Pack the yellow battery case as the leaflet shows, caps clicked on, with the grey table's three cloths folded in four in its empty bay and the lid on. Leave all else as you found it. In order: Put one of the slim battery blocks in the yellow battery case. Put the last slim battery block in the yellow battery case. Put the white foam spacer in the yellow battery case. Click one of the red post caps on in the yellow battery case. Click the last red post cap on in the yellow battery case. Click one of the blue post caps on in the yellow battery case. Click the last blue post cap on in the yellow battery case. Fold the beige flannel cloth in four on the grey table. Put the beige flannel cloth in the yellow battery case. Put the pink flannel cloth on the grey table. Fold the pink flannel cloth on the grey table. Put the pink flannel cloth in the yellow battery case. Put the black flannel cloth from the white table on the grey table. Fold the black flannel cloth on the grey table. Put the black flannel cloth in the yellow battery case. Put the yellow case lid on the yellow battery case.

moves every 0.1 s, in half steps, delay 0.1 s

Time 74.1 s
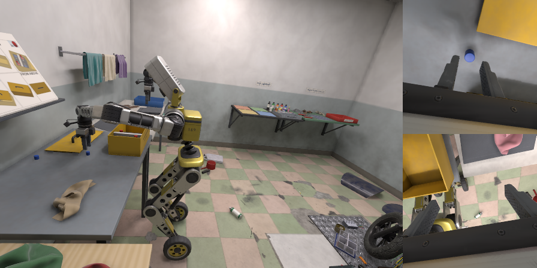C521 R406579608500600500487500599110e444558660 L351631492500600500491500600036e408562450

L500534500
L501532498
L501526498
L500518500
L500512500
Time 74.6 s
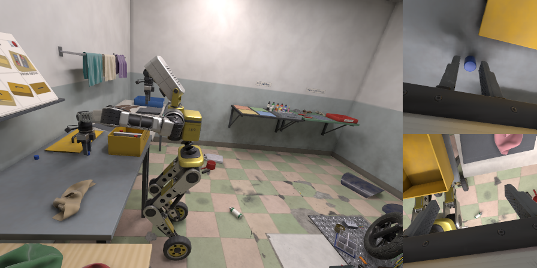C521 R406579608500600500487500599110e444558660 L351639491500600500491500600033e407566450

hold
hold
L500498500500500500467
hold
hold
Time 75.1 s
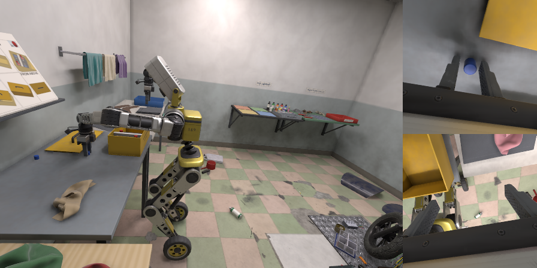C521 R406579608500600500487500599110e444558660 L351641491500600500491500600021e407567450

hold
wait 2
L500494500
L500486500
L502470501
L502456501
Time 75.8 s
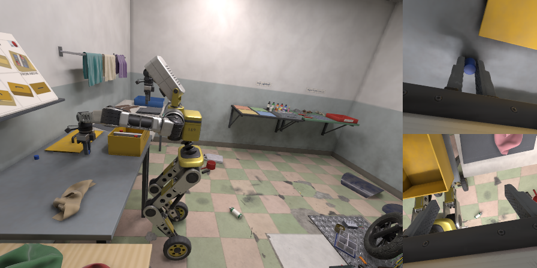C521 R406579608500600500487500599110e444558660 L351639491500600500491500600019e407566450

L503440502
L505428503
L510422507
L518424512
L534430521
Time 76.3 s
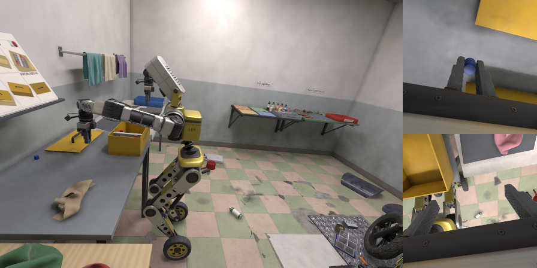C521 R406579608500600500487500599110e444558660 L353620493500600500491500600019e410558449

L549438531
L555444537e521458497
L559452537e520460499
L565470544e517470500
L570488547e514478500
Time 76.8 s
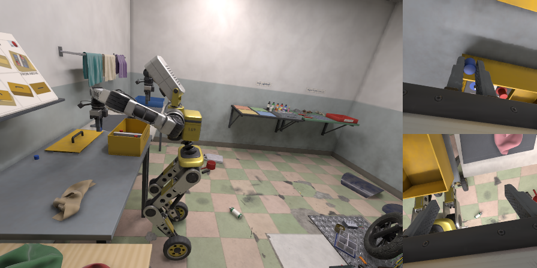C521 R406579608500600500487500599110e444558660 L368604502500600500491500600019e415547448

L573496549e509480504
L573498549e507480507
L572500551e505480513
L572502551e505482518
L572500551e504480522
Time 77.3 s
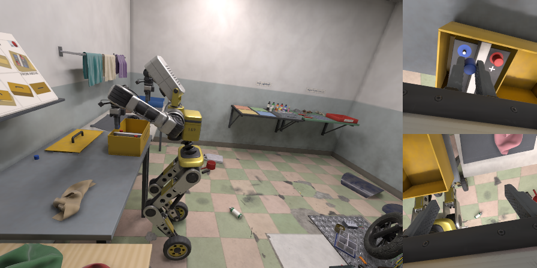C521 R406580608500600500487500599110e444558660 L388604516500600500491500600019e418541450

L573500549e502478526
L570502547
L563504542
L549510535
L537514527
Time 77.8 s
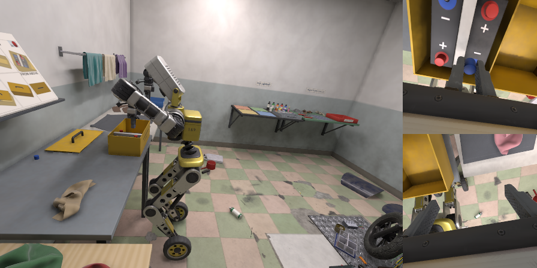C521 R406579608500600500487500599110e444558660 L407604528500600499491501600019e418535458

L525514517
L513508509
L507504504
hold
hold
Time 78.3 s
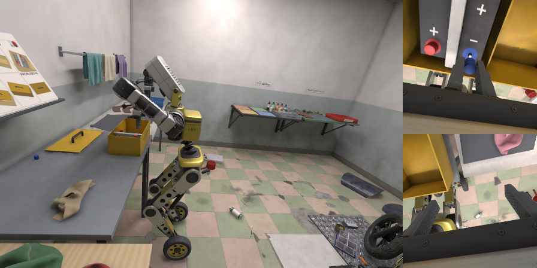C521 R406579608500600500487500599110e444558660 L412607532500600500491500600019e418534462

hold
L498502499
L498504499
L500508500
L500512500
L500514500
L500516500
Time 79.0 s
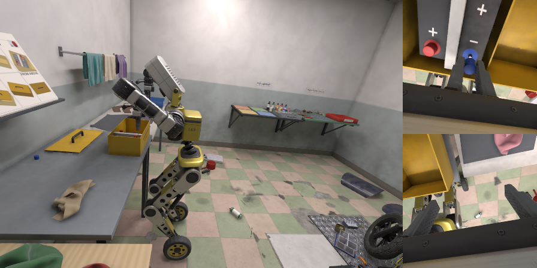C521 R406579608500600500487500599110e444558660 L412609532500600500491500600019e417535462

L500516500
L500516500
L500516500
L500516500
L500516500
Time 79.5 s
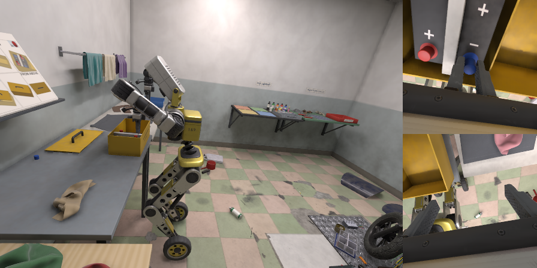C521 R406579608500600500487500599110e444558660 L412613532500600500491500600019e416536463

L500516500
L498516499
L498512499
L498512499
L498514499500500500500
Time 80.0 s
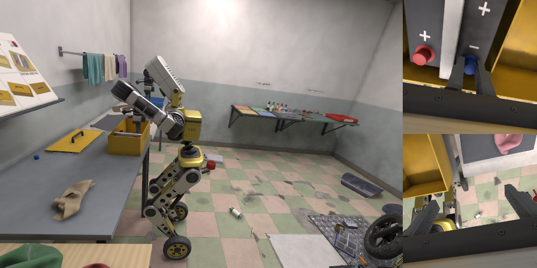C521 R406579608500600500487500599110e444558660 L412616532500600500491500600019e415537464

hold
hold
L497508498
L497504498
L498500499
L498496499
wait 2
L498496499500500500510
L498496499500500500507
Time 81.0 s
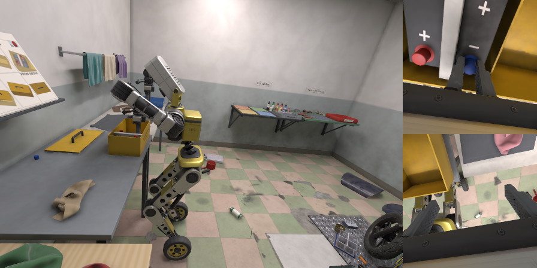C521 R406579608500600500487500599110e444558660 L412616532500600500491500600019e415537464

L498496499
hold
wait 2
L500494500
L500486500
L500472500
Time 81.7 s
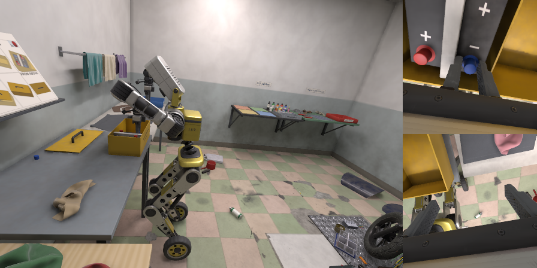C521 R406579608500600500487500599110e444558660 L412615532500600500491500600026e415537463

L498460499
L491456489499500502500
L478460478499500504500
L462474463499500509500
L445488449498500513503
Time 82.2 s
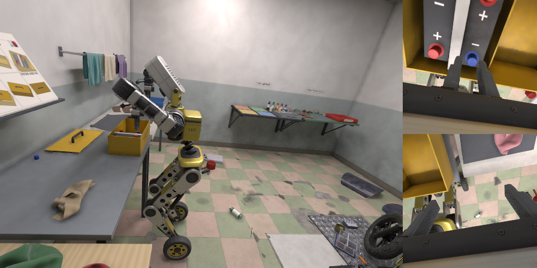C521 R406579608500600500487500599110e444558660 L409605529498600500491500600026e418534459

L439498440498500513500e520504453
L438500439498500513500
L438500439499500516500
L436502438499500516500
L437502436497500515500
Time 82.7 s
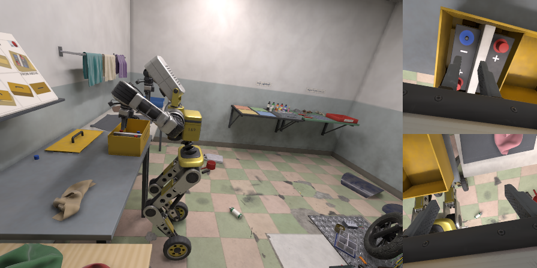C521 R406579608500600500487500599110e444558660 L393604513485599499491500600029e423536447

L438500439497500515503
L438500439498500513500
L438500439498500513500
L438500439499500516500
L436500440499500516500e515514474
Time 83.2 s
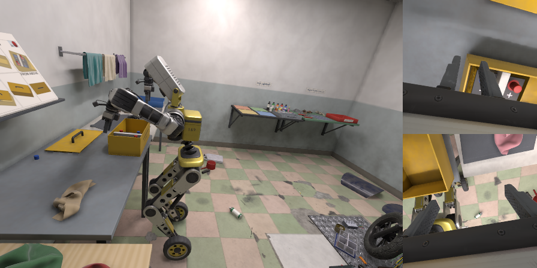C521 R406579608500600500487500599110e444558660 L377604498474597498491500600032e427542436

L434508444497500515500e508512484
L431514451497500515503
L430524460500498514500
L427532468500498514500
L425534471497500515500
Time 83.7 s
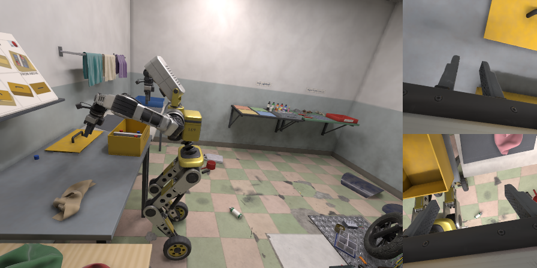C521 R406579608500600500487500599110e444558660 L356607482459591497491500600035e428547431

L427534473497500515500
L427536473499500516500
L424536473500500514500e475528512
L426534474500500514500e474524517
L425534476498500513500
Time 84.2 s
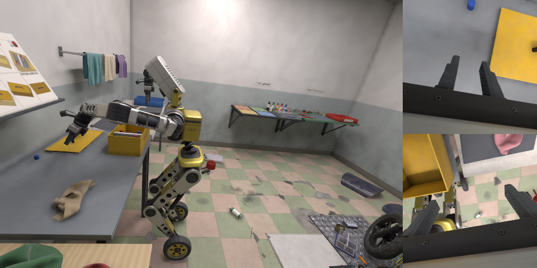C521 R406579608500600500487500599110e444558660 L336617473448585495491500600035e421555434

L423532482499500509500
L422530486501500506500
L425528490
L430526494
L442520497
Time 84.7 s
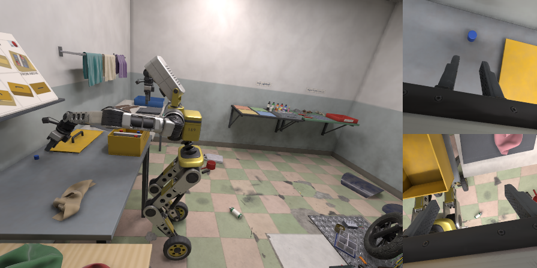C521 R406579608500600500487500599110e444558660 L314626468442581495491500600035e411566443

L455514499
L469510499
L483506500
L493502500
hold
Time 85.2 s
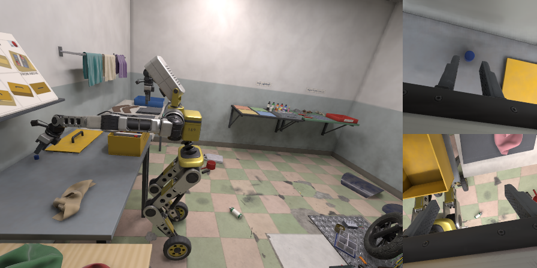C521 R406579608500600500487500599110e444558660 L304630467442581495491500600035e405574453

hold
L497504501
L496506499
L493514500
L488520499
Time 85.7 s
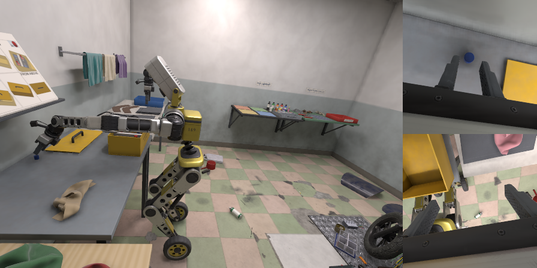C521 R406579608500600500487500599110e444558660 L303631467442581495491500600035e404575454

L486526500
L484530499500500500497
L484526499
L487522498
L492516497
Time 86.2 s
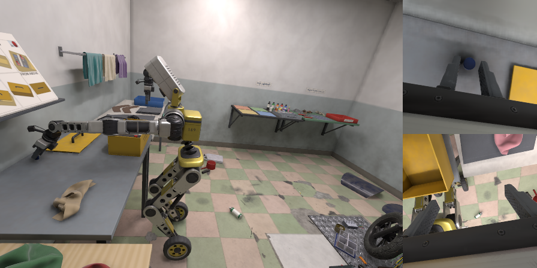C521 R406579608500600500487500599110e444558660 L299638466442581495491499600032e402582462

L496510499
hold
hold
hold
L501500498499500502468
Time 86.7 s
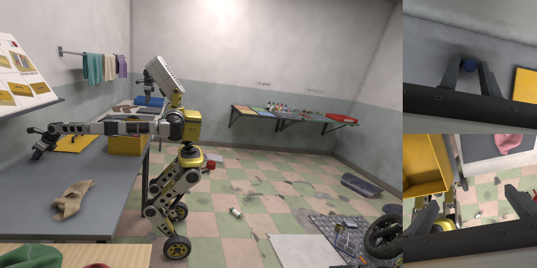C521 R406579608500600500487500599110e444558660 L298640466442581495491499600032e401585466

hold
hold
hold
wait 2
L502494501
L504486501
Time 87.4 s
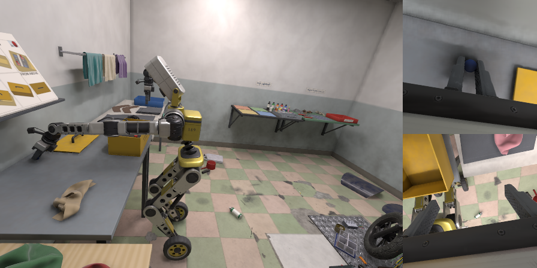C521 R406579608500600500487500599110e444558660 L298640466441581495491500600018e401584464

L509472501
L518464502
L533458505
L549458509
L564462512
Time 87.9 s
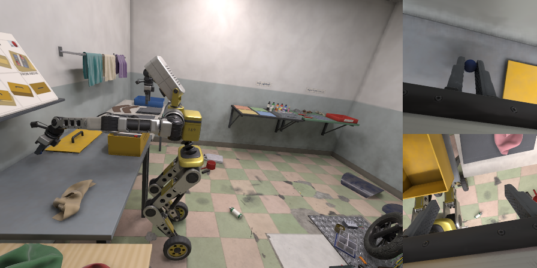C521 R406579608500600500487500599110e444558660 L304631467441580494491500600018e404575454

L575468514
L578470516e541444450
L580468517
L578468521
L575468524499500497500
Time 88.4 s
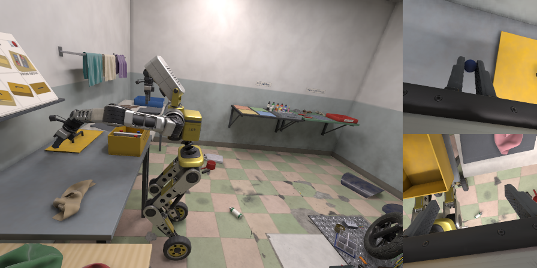C521 R406579608500600500487500599110e444558660 L325621471441580495491500600018e415560438

L570466532
L566466542
L564466545e521466497
L564466545e519466501
L565466546e518468502
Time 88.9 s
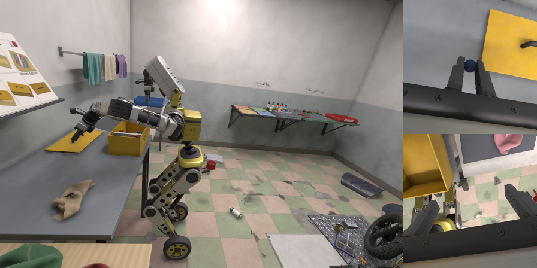C521 R406580608500600500487500599110e444558660 L344612482441581495491500600018e423551433

L565466544e517470504
L564466545e514470507
L565470546e511470509
L568482546e505474513
L568496546e502478516
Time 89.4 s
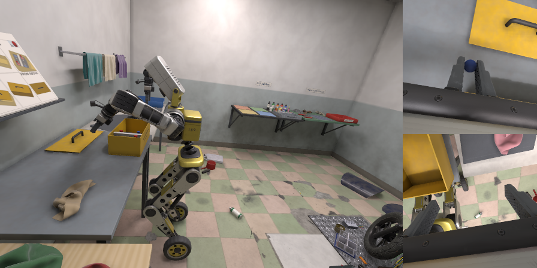C521 R406579608500600500487500599110e444558660 L362603494441581494491500600018e428542435

L570504547e497478522
L571508545e495478528
L568510543e492480530
L563510540e489482534
L551508535e490482532
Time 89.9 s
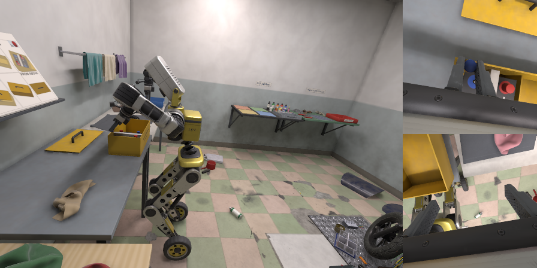C521 R406579608500600500487500599110e444558660 L382605506441581494491500600018e427536442

L540506527
L527504518
L515502510
L507502504
hold
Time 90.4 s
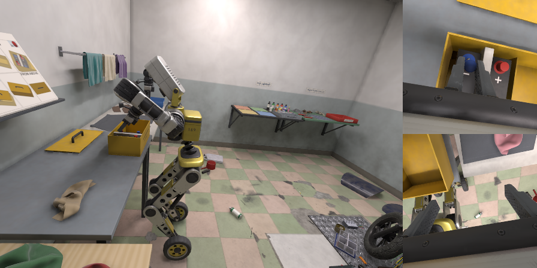C521 R406579608500600500487500599110e444558660 L390606512441581495491500600018e425533448

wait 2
L498500499
L496502499
L493506500
L491508499
L488510499
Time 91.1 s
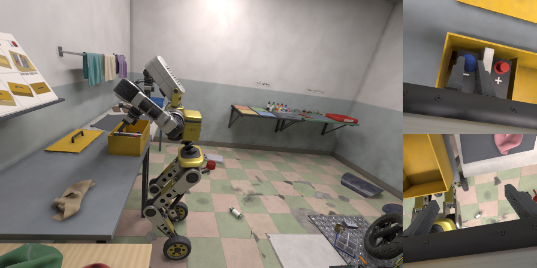C521 R406579608500600500487500599110e444558660 L389607512442581494491500600018e425534448

L487510498
L487512498
L489512498
L494514498
L497516501
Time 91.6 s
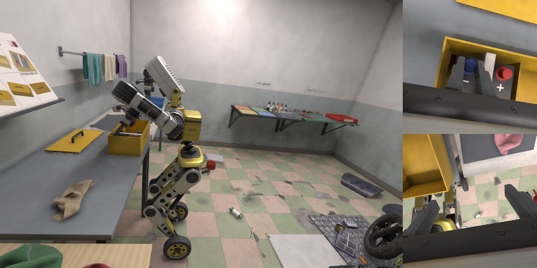C521 R406579608500600500487500599110e444558660 L386610511442581494491500600018e423536448

L500516500
L500514500
L500510500
L500506500
hold
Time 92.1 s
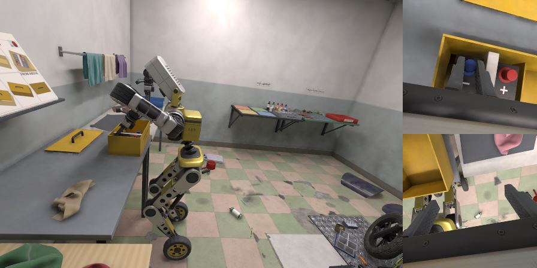C521 R406579608500600500487500599110e444558660 L386614511442581495491500600018e421538449

hold
hold
L500502500
hold
L500504500
L500506500
